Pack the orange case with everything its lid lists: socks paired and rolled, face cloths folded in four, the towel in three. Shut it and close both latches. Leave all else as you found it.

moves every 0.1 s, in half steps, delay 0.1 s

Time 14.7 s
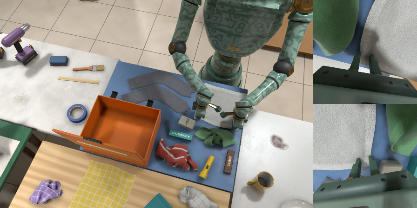C561 R553840417499600500481500402024e523775482 L598841402500600500519500598025e652778450

R499510501501500499492 L503508500500498500492
hold
R499510501500500500494 L501508499500500500494
hold
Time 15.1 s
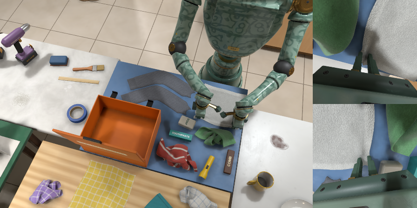C561 R553840417500600500481500402016e523775482 L598841402499600500519500598016e652778450

R499510501500500500494 L503508500501500499494
R499510501500500500494 L503508500500500497494
hold
L504508499500500500500
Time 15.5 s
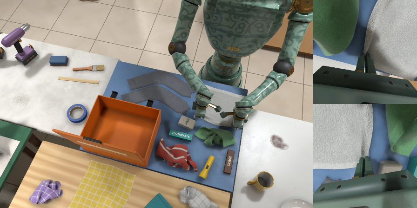C561 R553840417500600499482499402004e523776482 L598841402500600500519500598005e652778450

hold
L504508499500500500490
hold
hold
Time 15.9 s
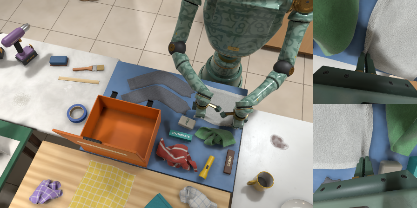C561 R553840417500600499482499402004e523776482 L598841402499600500519500598004e652778450

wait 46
R498498504 L504496502
R500484508 L506484503
R501474507 L504474504
R501470507 L504468510
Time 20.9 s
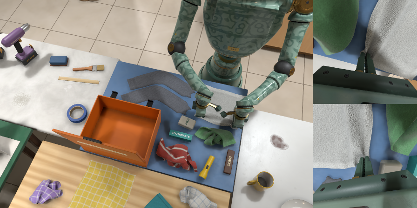C561 R553839418500600500482500402003e522776483 L598839402499600500519500598004e653779450

R502470514499502501500 L507470513497500500500
R505470520496500501500 L508470517494500500500
R506470524494500503500 L509470522494500500500
R508470526494500503500 L509472524494500500500
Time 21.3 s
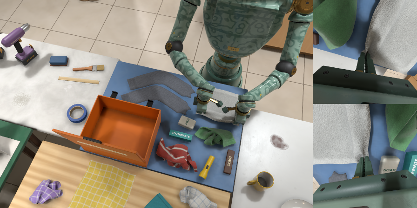C561 R554832420500600498481498402003e519776485 L599832405499600497519503598004e657780452

R509476524494500503500 L510476523493500501500
R506482524494500503500e491510519 L510482523493500501500
R508484526494500503500 L509482524493500501500
R508482526493500501500 L510482526493500501500
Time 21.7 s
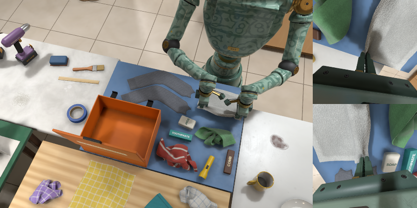C561 R556826426498600492481492402003e515777489 L601827410498600492519508598004e661783455

R508482526493500501500 L509484524493500501500
R508484526494500503500 L509486524493500501500
R509490530493500504500 L512490530493500501500
R511496536491500503500 L514494536491500503500
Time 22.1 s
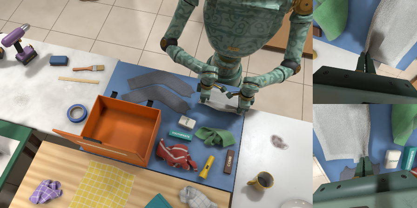C561 R558822431497599487481486403003e513778493 L603823416496599487519514597004e666786459

R513496540491500503500 L516496537490500501500
R511496536493500504500 L513496534492500500500
R506498521 L508498520
R501500507500500500500
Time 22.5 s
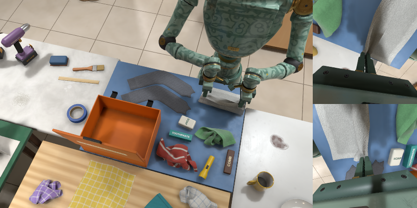C561 R561821439495598480481479404003e511780498 L606822424495598481518520596004e671788464

hold
hold
R500500500 L500500500499500501500
hold
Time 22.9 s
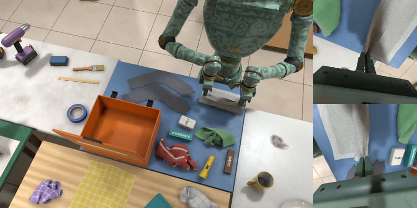C561 R561821440495598480481479404003e511781499 L606822424495598481518520596004e672789465

hold
hold
hold
hold
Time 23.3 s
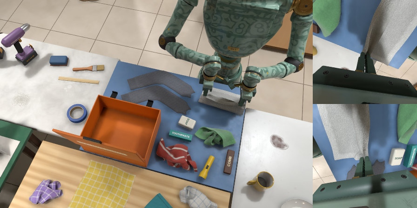C561 R561822440495598480481479404003e511781499 L606822424494598480518520596004e672789465

hold
R504504510494500503500 L505504509494500500500
R509508522490500504500 L511508520489500502500
R510510526489500502500 L512510524487500504500
R512510524489500502500 L510510523489500502500
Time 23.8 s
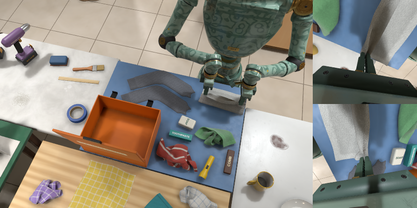C561 R562823443494597475482474405003e511782501 L607823427493597475518526595004e675789467

R510510523488500505500 L510510523489500502500
R512512524488500505500 L510510523487500504500
R513516526487500504500 L513516526484500504500
R513520529484500504500 L515522527483500502500
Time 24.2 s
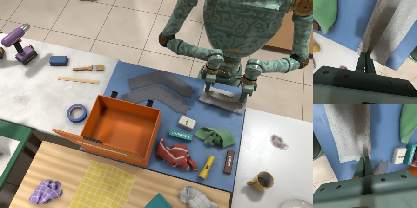C561 R565826448491594466483465408003e511784506 L610826432491594467517535592004e681790472

R514522530481500504500 L515522527481500504500
R516522529483500505500 L513522526483500505500
R512524524483500505500 L510524523483500505500
R508526520484500504500 L509526519483500505500
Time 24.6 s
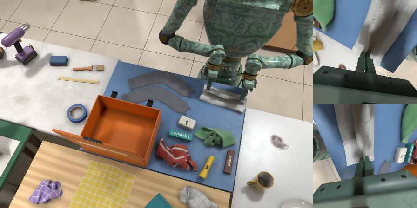C561 R568831454488588454484453413003e511786513 L613831438488588455516547587004e689789477

R506526519484500504500 L508524517484500504500
R508522517486500505500 L506522516487500504500
R505514512491498503500 L504514510491500503500
L503504503
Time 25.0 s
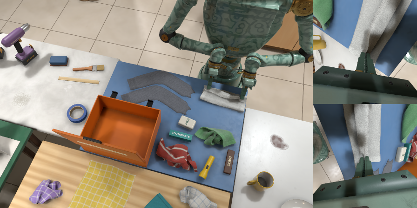C561 R570836458485582445486443419003e512788517 L614836442485583445515556581004e694789481

R499500499500500500500
hold
hold
R500494503500500500513 L501494501500500500512
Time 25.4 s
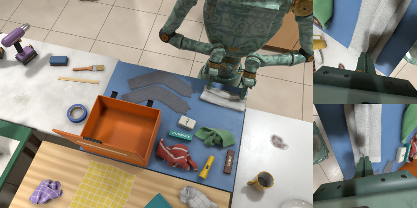C561 R570836458486582444486443419003e511788518 L614837442485582445514557581004e694788481

R501490504 L500492503
Re490488471 L500494503
Re480472437
Re482464424
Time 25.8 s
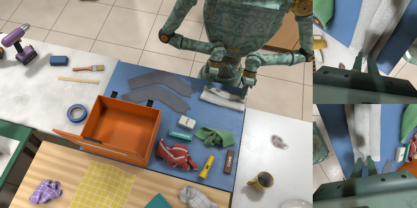C561 R570835459486582444486442420016e511787515 L614835442485582445514557581016e694788481

Re486462423
Re492458420
Re499454419
Re506452421
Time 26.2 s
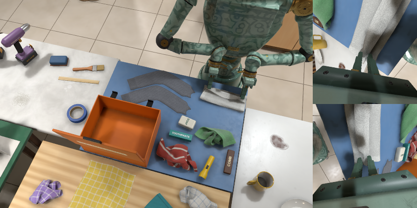C561 R570835459486581444486442420016e507778499 L614835442485582445514557581016e694788481

Re514448421
Re521444420
Re531440422
R499500501503502500519e541438424 L501500501500500500519
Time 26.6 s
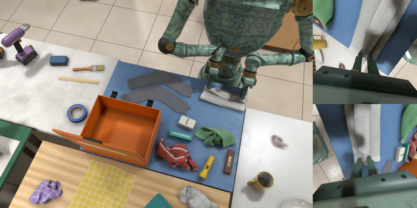C561 R570835458486581444486442420016e510767481 L614835442485582445514557581016e694788481

R500492506e535452446 L503492506
R502482511501500501519e519472471 L502482511500500500515
R502482511e510486485 L504472516507500499500
Re504494493 L509462519520500495500
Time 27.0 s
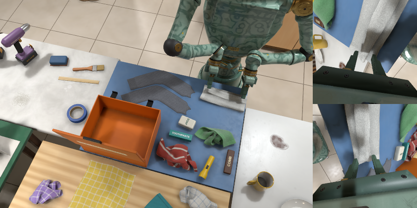C561 R570833460485582444486443419041e517756469 L615833444485583446515556582039e695788482

L508470514519500494500
L501486507510500496500
R501500501
L500500500
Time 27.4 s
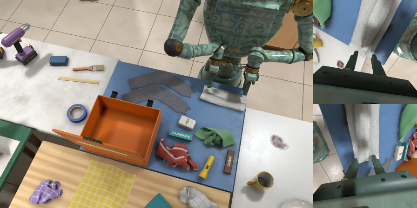C561 R570832460485582445486443419041e517756468 L616828446488588455516547587039e693790484

R500500500500500500493 L501500499500500500494
R500496492509500497500e492490500 L496500493504500499500
R502492479520500495493e476476498 L488500484514498495493
R504490469529500493500e473464495 L482498478521498494500
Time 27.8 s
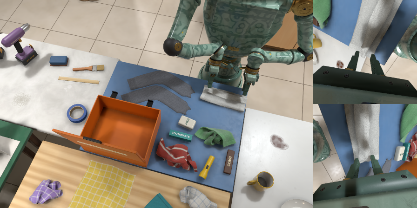C561 R570832459486585449485447417027e516755468 L615828445489590458516544588027e692790483

R505490468530500491494e479456489 L478498477523500495493
R505488468530500491500 L480498478523500495500
R505488470533500491490 L482498478524500494490
R504496469532500490500 L480506475524500494500
